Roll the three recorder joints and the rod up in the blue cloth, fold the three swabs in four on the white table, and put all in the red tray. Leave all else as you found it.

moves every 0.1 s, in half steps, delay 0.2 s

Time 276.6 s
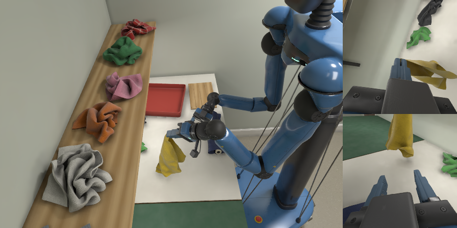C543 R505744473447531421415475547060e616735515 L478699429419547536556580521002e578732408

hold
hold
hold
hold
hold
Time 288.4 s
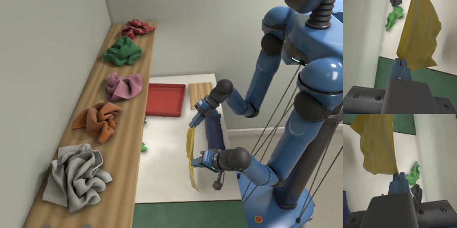C543 R503711451434566464429429499002e583733502 L504711399435564541570571501002e587734399

hold
hold
hold
hold
hold
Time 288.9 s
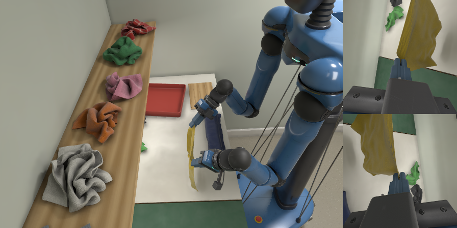C543 R503711451434566464429429499002e583733502 L504711399435564541570571501002e587734399

hold
hold
hold
hold
R500510500499500498500 L500510500501500498500
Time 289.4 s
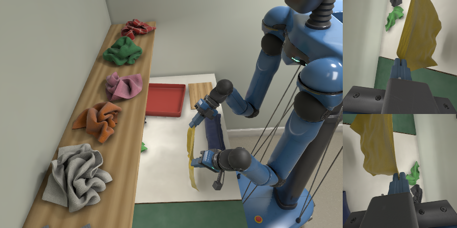C543 R503711451434566464429429499002e583733502 L504711399435564541570571501002e587734399

R498522501501500496500 L498522501501500496500
R494532500501500496500 L494532500499500496500
R492536500501500496500 L492540500498500494500
R487540500500500494500 L487540500500498492500
R481540499502500491500 L481540499499498490500
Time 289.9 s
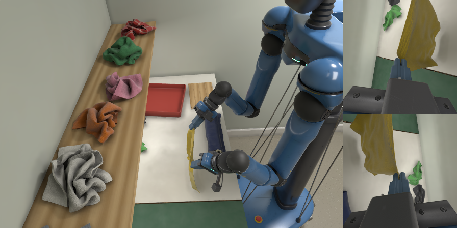C543 R502715451436568465427431499002e584734503 L503715399437565541572569501002e589735400

R471540500501500489500 L470540498499498490500
R463540501501502489500 L464540498499498490500
R462540499501502489500 L460540499499500490500
R460540499501500489500 L460542499497500490500
R460542499501500489500 L460542499497498490500
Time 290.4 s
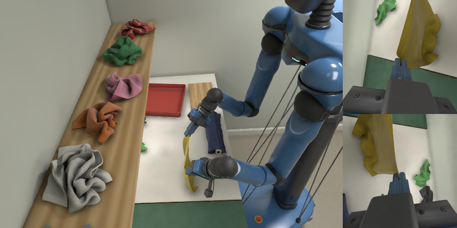C543 R496727451442574466422438499002e583733504 L496726399442571540578562502002e588734401

R458542500503502491500 L458542500499498488500
R458544498503502491500 L458544500499498488500
R456542498503500489500 L456544498497498490500
R456542498503500489500 L453542497497498490500
R454542499501502489500 L453540497499498488500
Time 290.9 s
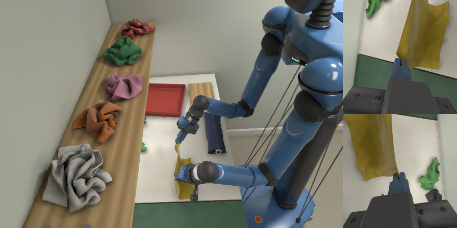C543 R484739450449580468416446499002e575731502 L485739399450577539584554502002e580733399

R454538501501502489500 L456538498499498488500
R456534500503502489500 L456536498497498488500
R456534498503500489500 L454532499497500490500
R454532499502500491500 L454532499499500490500
R450530500502502491500 L452532500499498490500
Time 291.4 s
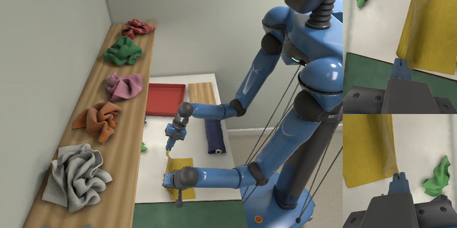C543 R471750450458586470410456499002e564726499 L472750399458583537590544502002e569729398

R449532498502502491500 L449530498497498490500
R449530498502500491500 L449528498498500492500
R452526500502500491500 L452526500498500492500
R456522500502500491500 L456524498497498490500
R464520498503500489500 L462520499499498490500
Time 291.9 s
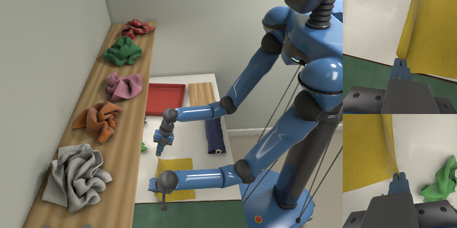C543 R457759450466590471407464498002e551718495 L458759399466587536593535501002e554721396

R475514499503502489500 L473512500499498490500
R484508501502502491500 L485506498498500492500
L494502500498500494500
hold
hold
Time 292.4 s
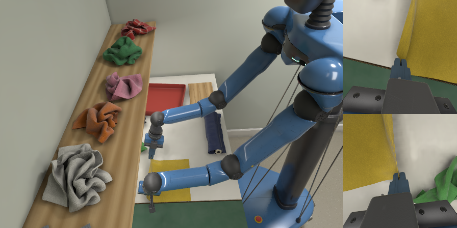C543 R448765449475593473404474498002e538706492 L449764398474590534596527502002e542711395

hold
R506494500501500504500 L508494500499500504500
R515488500500500508500 L516488499501500510500
R525480501499500511500 L527482500501500510500
R534476501499500511500 L534476501499500511500
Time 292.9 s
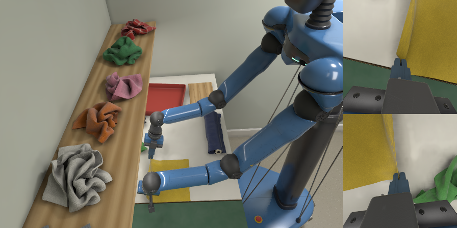C543 R449764450473593474404472498002e541709493 L450764399473590534596528502002e545714395

R540480501501500510500 L538478501499500511500
R540484501501500510500 L538484501501500510500
R537492499499500511500 L536492502501502510500
R535498500498500509500 L536498502501502510500
R538500501498500509500 L538502501499500511500
